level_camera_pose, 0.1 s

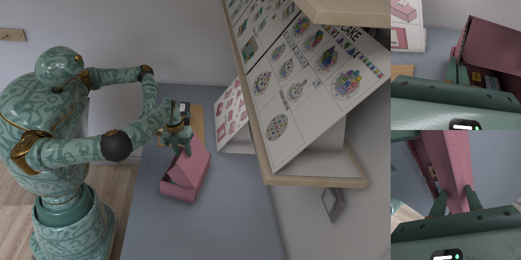R 0 821 871, 27 96 -8, 91 -28 -29, 40. L 20 878 994, 90 33 -28, -29 -2 -96, 2. Base. Camera 993, 4 62 78, 100 -6 0
R500705468527596492591472471040 L505719499590533472471498404002 B500500500

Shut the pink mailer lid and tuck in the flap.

R500706468527596491591471471040 L505719499590533472471498404000
